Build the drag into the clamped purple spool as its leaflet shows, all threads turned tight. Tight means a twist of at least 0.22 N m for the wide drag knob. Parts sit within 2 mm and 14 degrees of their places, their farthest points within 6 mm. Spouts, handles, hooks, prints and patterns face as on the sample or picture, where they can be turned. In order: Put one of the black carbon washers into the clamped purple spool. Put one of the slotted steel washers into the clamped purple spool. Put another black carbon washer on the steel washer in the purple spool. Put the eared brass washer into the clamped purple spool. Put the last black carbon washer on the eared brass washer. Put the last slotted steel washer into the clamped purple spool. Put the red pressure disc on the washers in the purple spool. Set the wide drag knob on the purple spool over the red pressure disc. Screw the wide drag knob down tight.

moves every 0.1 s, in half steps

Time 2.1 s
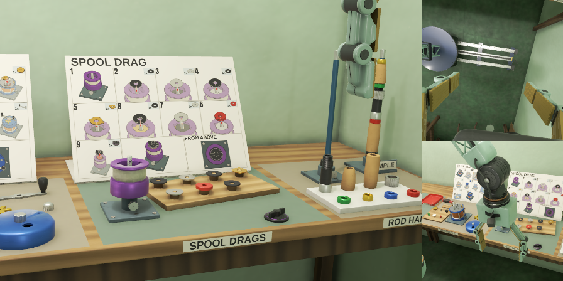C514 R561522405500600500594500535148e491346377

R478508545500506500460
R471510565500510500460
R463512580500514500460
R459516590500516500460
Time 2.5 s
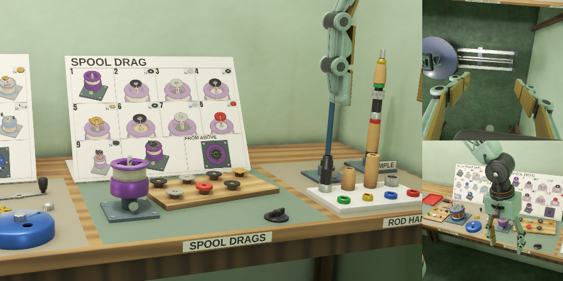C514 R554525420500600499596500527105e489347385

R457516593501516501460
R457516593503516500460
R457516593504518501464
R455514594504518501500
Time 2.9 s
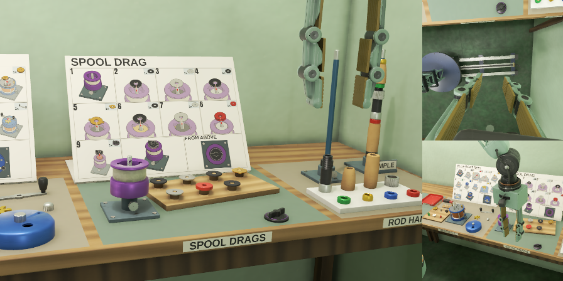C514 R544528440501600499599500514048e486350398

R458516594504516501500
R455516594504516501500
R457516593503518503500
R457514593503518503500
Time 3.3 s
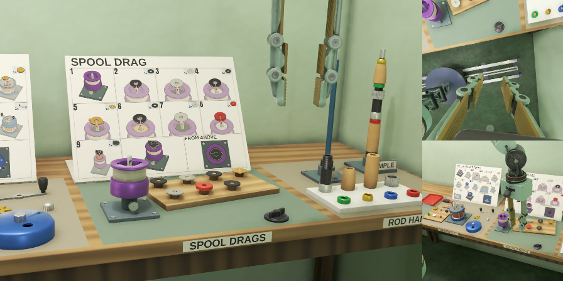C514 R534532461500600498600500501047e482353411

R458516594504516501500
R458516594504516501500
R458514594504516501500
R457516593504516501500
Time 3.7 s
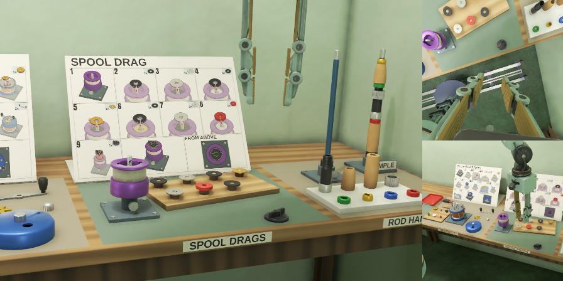C514 R525535481500600498599500488047e477358424

R458516594504518501500
R458516594503518500500
R460514593503516500500
R461512586504514501500
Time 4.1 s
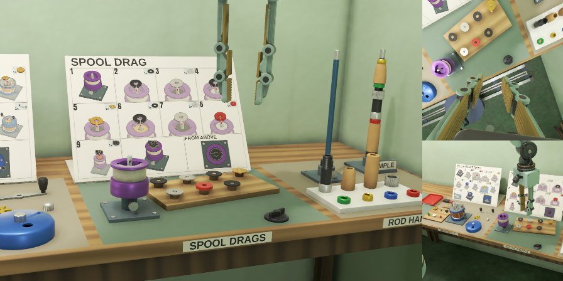C514 R516538501501600498597499475047e472364437

R466512574504514501500
R472510561504510501500
R477510549504508501500
R486506536
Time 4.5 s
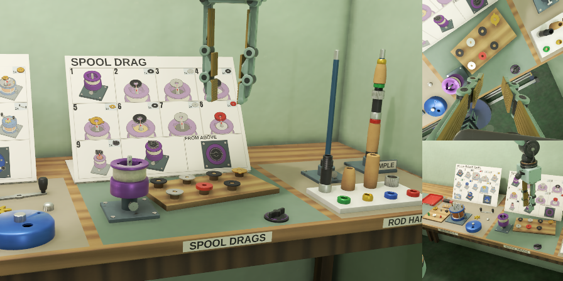C514 R510540513500600499595499468047e469369445

R491504522
R496502510
hold
hold
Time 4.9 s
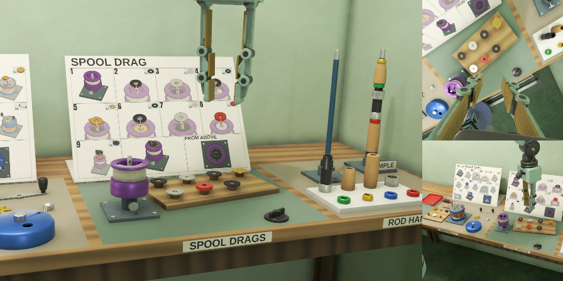C514 R509541516500600500595500468047e468370446

hold
R502506507
R505516515500502500500
R513534528
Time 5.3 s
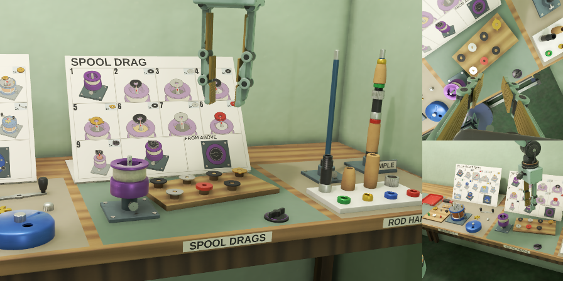C514 R510543518500600500595500467047e469372448

R515548537500500500500
R518566546
R518578549501498499500
R517586544
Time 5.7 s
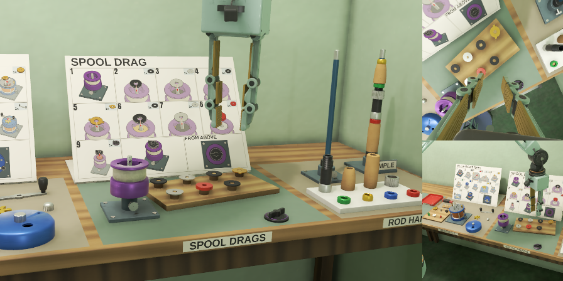C514 R514558527499600498595500468047e474385458

R515588537
R511588529504498498500
R508582521
R503566511
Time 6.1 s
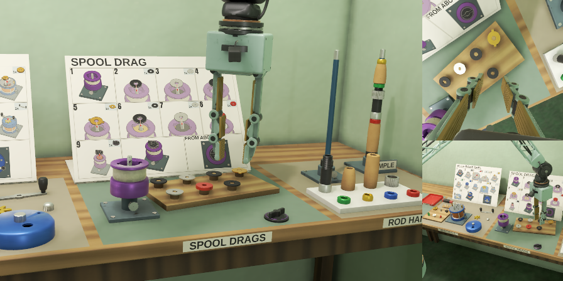C514 R516576533499600498595500469047e478401467

R500550506
R499534501
R500522500
R500508500
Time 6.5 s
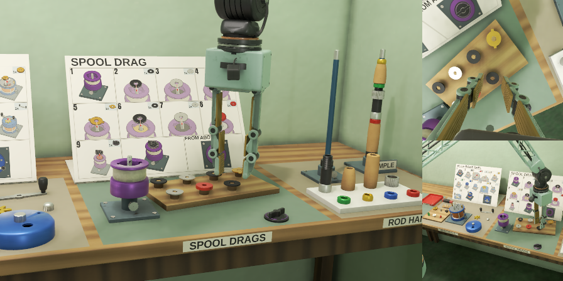C514 R516583533500600499595500469047e480406470

hold
hold
R500508500
R500516500
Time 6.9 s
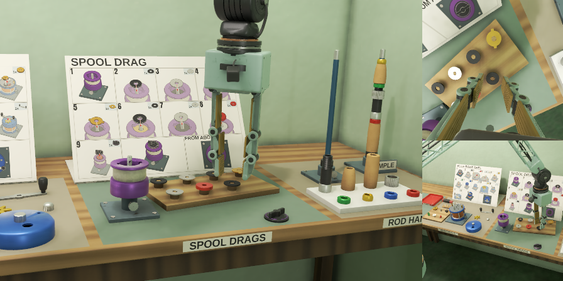C514 R516584533500600500595500469047e480406470

R499522501
R499522501
R500516500
R501510499
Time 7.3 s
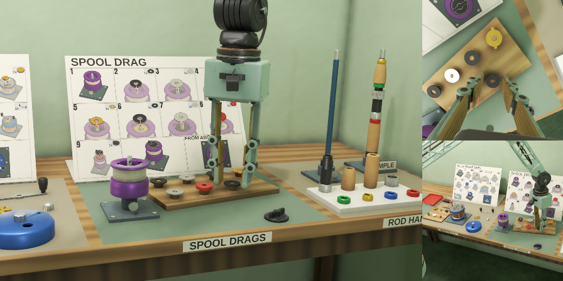C514 R516588534500600500595500469047e480410471

hold
hold
hold
R500500500500500500482
R499500501
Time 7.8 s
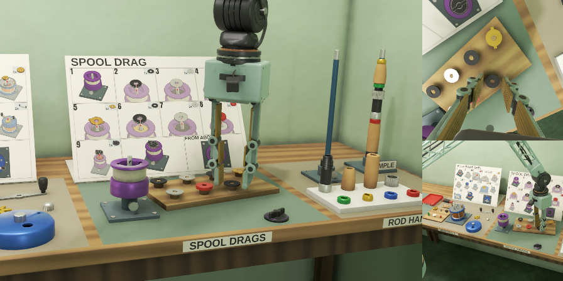C514 R516589533500600500595500469047e481410471

hold
hold
hold
hold
R500494500500500500492
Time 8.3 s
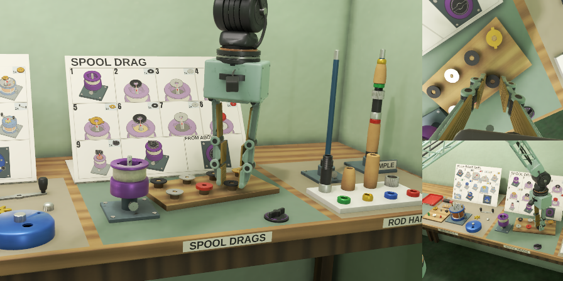C514 R516588534500600500595500469035e480410472

R500484500
R496466496
R488446492
R472432483
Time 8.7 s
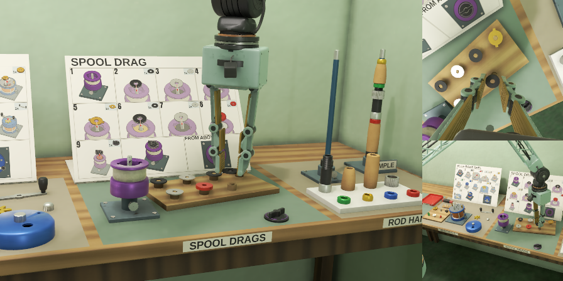C514 R514579532500600501595500469035e479404469

R453428471
R437436462
R425448454
R419464449
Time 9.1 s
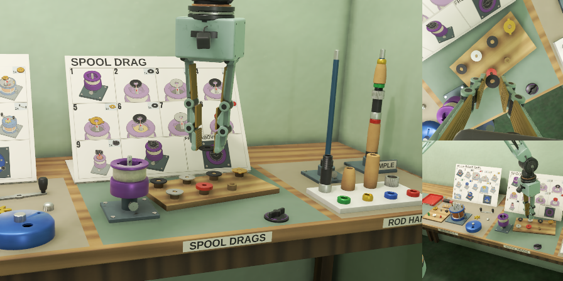C514 R500567524501600502595499469035e469387462

R415476448
R414484447
R414488447
R418492448
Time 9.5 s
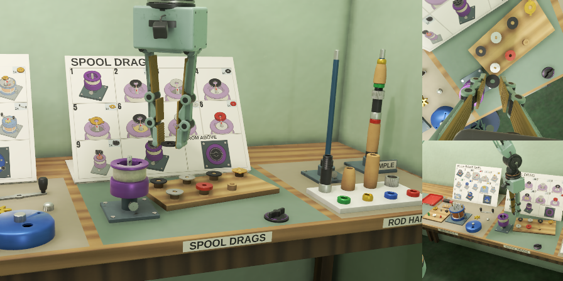C514 R481563512501600501595499469035e458377458

R421498450
R433502458
R444506466
R462510477
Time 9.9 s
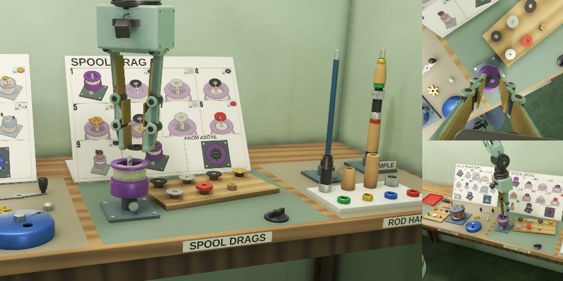C514 R468563504501600501595499469035e450372457

R479514487
R491512495
hold
hold
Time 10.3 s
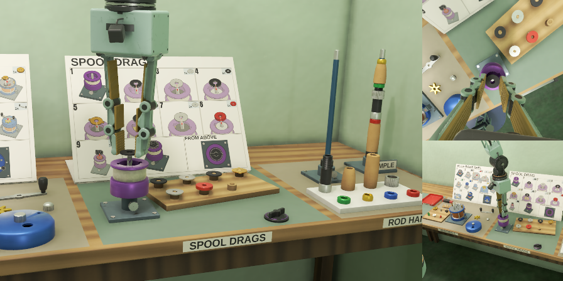C514 R466565502500600500595500469035e449373458

hold
hold
R500502500
R499504501
R499506501
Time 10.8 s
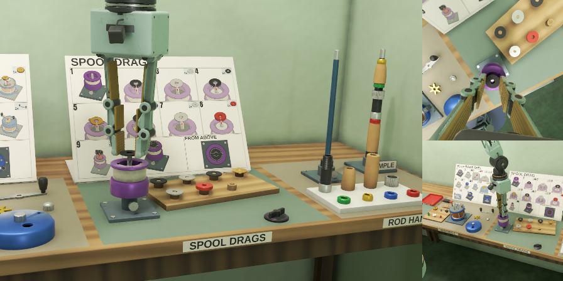C514 R466566503500600500595500469035e450373458

R500508500
R500510500
R500510500
R500510500
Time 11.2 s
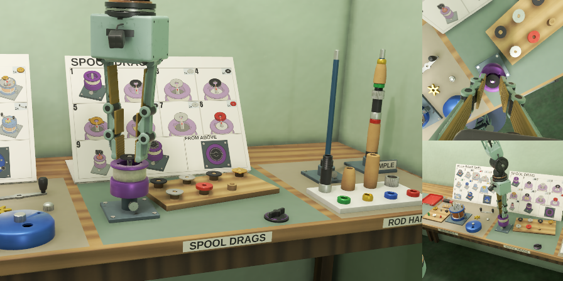C514 R466568503500600500595500469035e450374459

R500508500
R500506500500500500512
hold
hold
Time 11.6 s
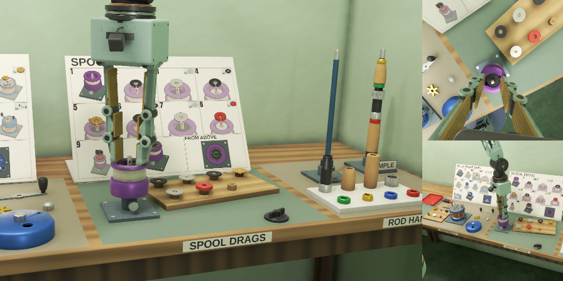C514 R466569503500600500595500469046e450375460

R500500500
hold
hold
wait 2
R501488501
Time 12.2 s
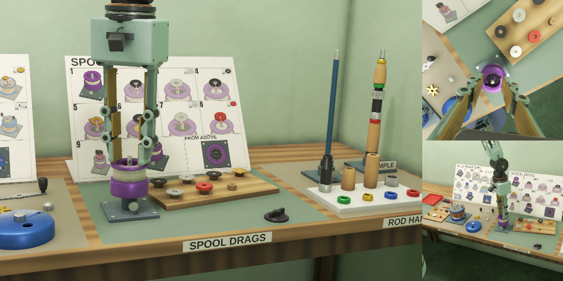C514 R466569503500600500595500469047e450375460

R507476504500504500500
R528472517500510500500
R550480534500514500500
R570498547500516500500
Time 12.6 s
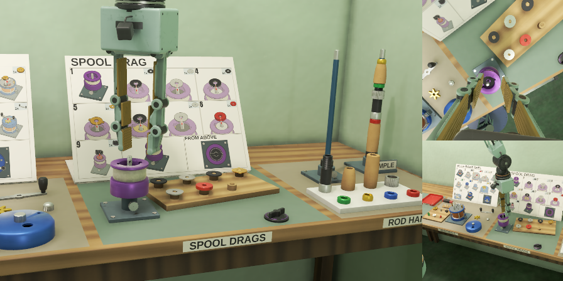C514 R471564507500600500593500463047e452373458

R578518551500518500500
R566550543500520500500
R544572529501518499500
R523574516503514497500
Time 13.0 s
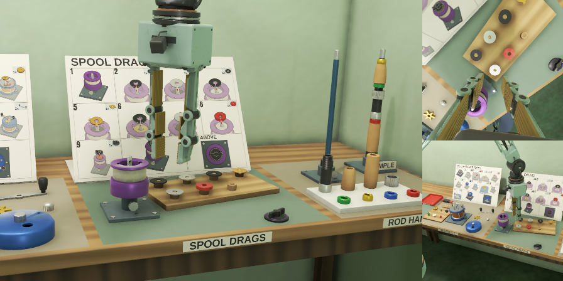C514 R485573515498600498587500450047e462385464

R510560507504510496500
R501542501504506496500
R499526499503504497500
R499510501
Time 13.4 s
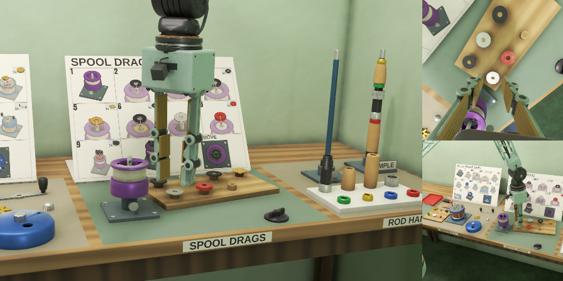C514 R486583516500600499584500446047e465393469

R500502500
hold
hold
R499508499
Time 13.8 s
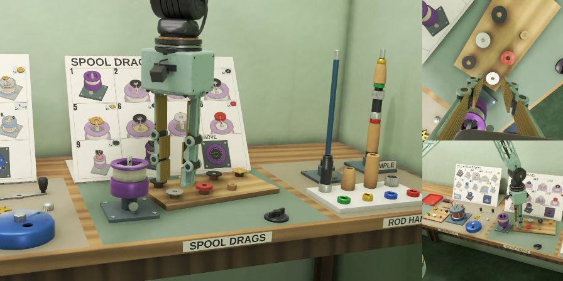C514 R486583516500600500584500445047e465393469

R499518499
R500524500
R500522500
R500516500
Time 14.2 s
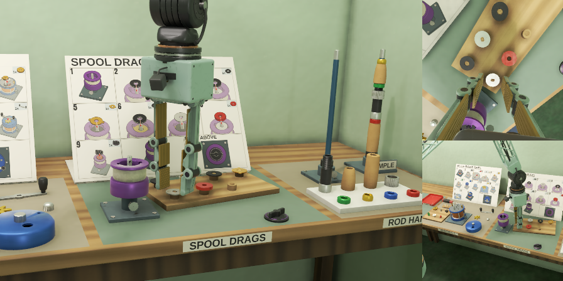C514 R486587516500600500584500445047e465396471

R500510500
hold
hold
R500500500500500500482
hold
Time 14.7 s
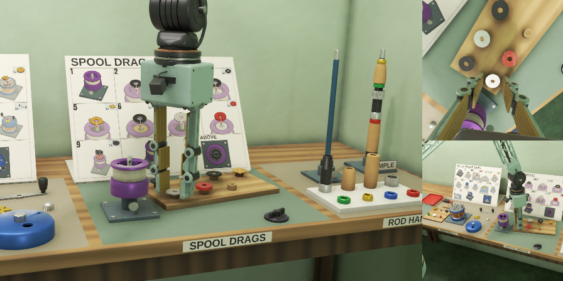C514 R486589516500600500584500445047e466397471

R500500500
hold
hold
hold
R500498500500500500492
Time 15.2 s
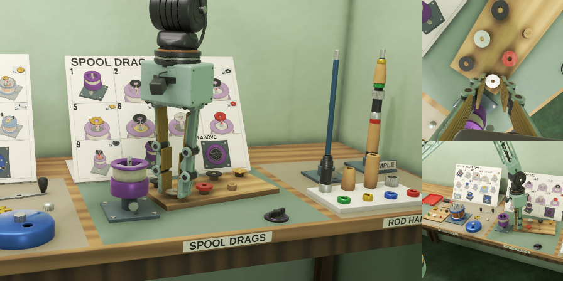C514 R486589516500600500584500445035e466397471

R500490500500496500500
R500478500500492500500
R499464499500482500500
R497452497500470500500
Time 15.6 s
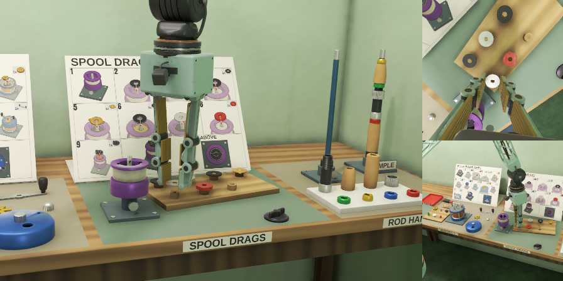C514 R486583516500600500589500455035e465393469

R493448496499466501500
R491448495499466501500
R488452492499464501500
R482452490499464501500
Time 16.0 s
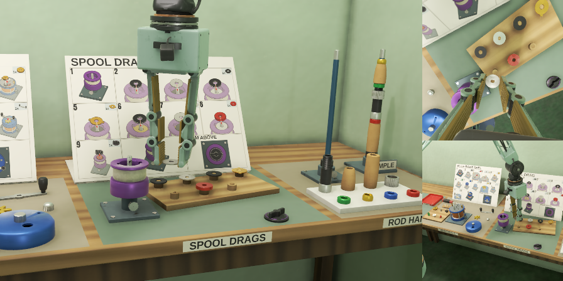C514 R484572515500600501598500480035e461384463

R477458484499466501500
R471462482499464499500
R466470478499464499500
R460478475499466501500
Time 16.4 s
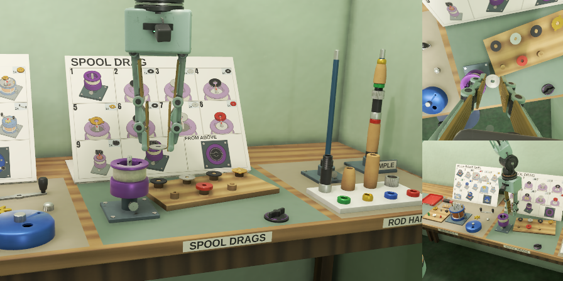C514 R477564510501600501600499507035e456376459

R457488473499466501500
R457496473499466501500
R459504471499468501500
R463508475497472503500
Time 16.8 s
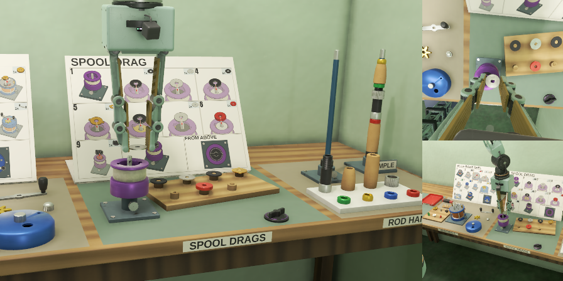C514 R468564504501600501595499532035e451372457

R477510484499482501500
R488510492499492501500
R497508497
hold
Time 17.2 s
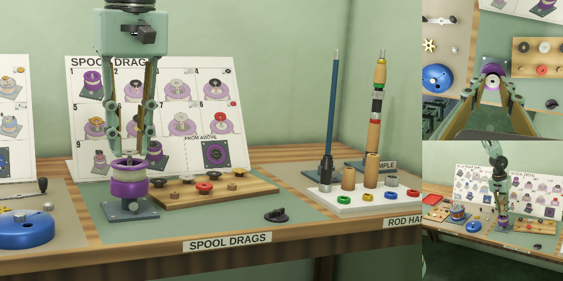C514 R466565502500600500593500538035e449373458

R500500500
hold
hold
R500502500
R501506499
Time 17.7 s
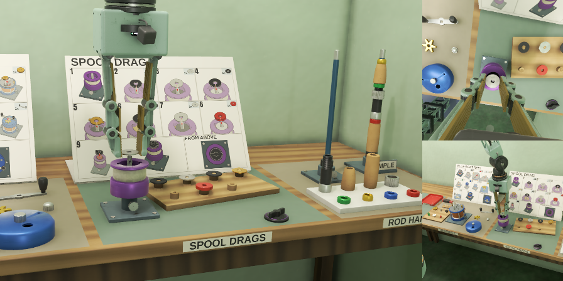C514 R465565502500600500593500538035e450373458

R501510499
R501510499
R500510500
R500512500
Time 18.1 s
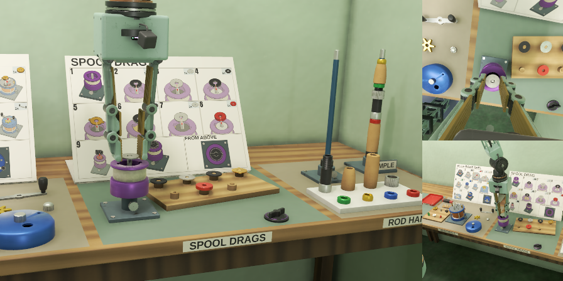C514 R466567502500600500593500538035e450374459

R500510500500500500512
R500504500
hold
hold
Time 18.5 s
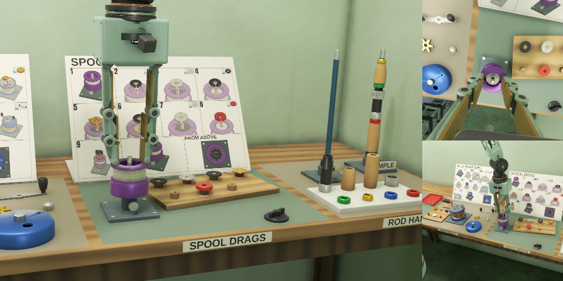C514 R466569502500600500593500538047e451375460

R500500500
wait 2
R501490501
R504478504500502500500
R520472523500506500500
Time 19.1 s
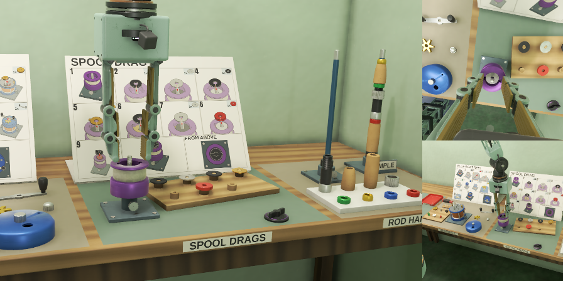C514 R466567503500600500593500537047e450374458

R538476545500510500500
R554486565499514499500
R565496574500516500500
R568506580500516500500
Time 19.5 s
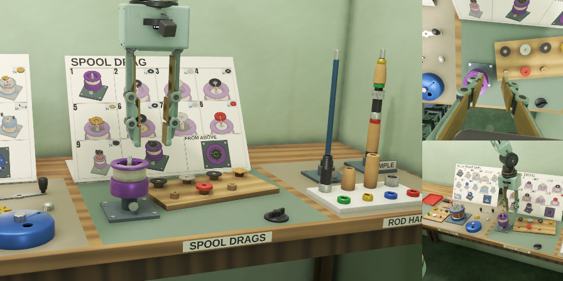C514 R477563515500600499596501528047e455377460

R571508580501516499500
R568512580503516497500
R568516580503518497500
R566524579504518498500
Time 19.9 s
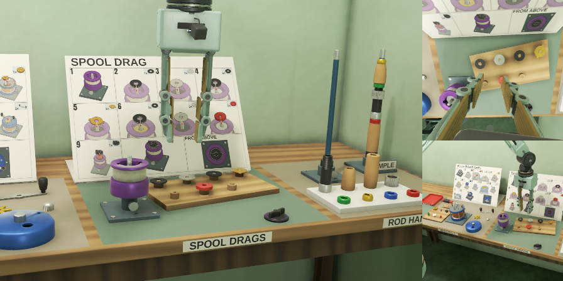C514 R492565533499600498599501516047e462389467

R563532576505516497500
R557546568505514497500
R547556556505514497500
R532558537504512496500
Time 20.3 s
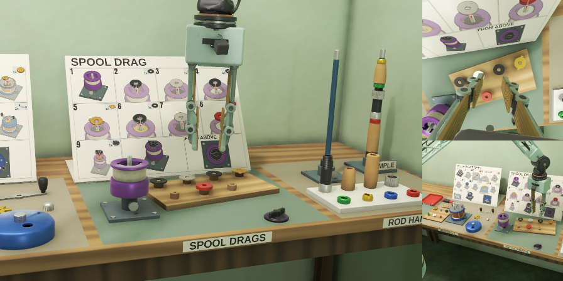C514 R504574547498600498600502504047e470405474

R517552520504508496500
R506538508505504497500
R501524501
R499510499
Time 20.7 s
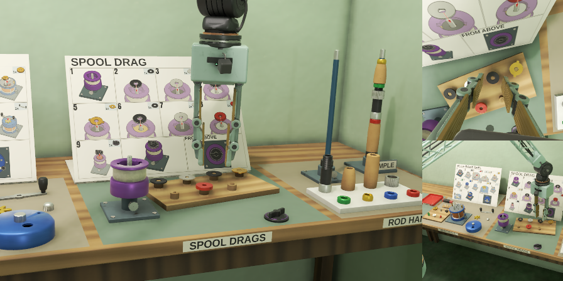C514 R506582550500600499600500500047e472412477

hold
R500500500
hold
R500502500
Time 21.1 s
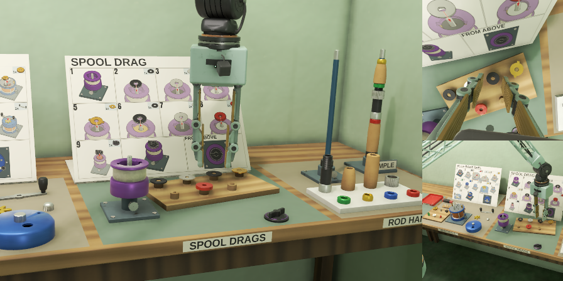C514 R506583550500600500600500500047e472412477

R500508500
R501518499
R503524500
R501522501
